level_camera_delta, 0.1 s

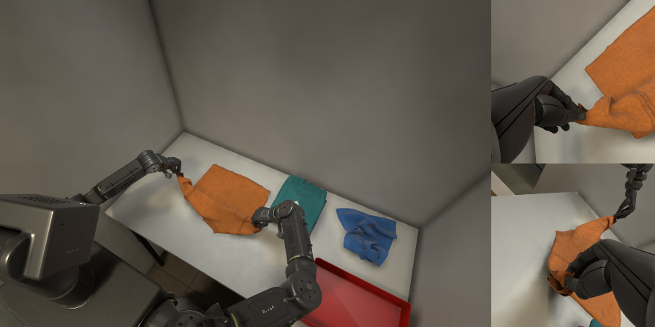R 45 981 460, -7 100 2, -93 -7 37, 0, tips 13 38 102, 19 48 105, 3 49 106, -11 43 102, -23 45 92. L -316 944 695, -1 100 -3, -50 -3 -87, 0, tips 11 -44 103, 20 -36 103, 3 -47 108, -10 -38 102, -23 -40 92. Base. Camera 1069, -1 78 62, 100 1 0

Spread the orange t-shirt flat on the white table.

R501500502500497500500t502514493i498489496m500493496r500500500l500500500 L518506524502504499500t504483491i496506497m501511494r500499500l500500500 B500500500
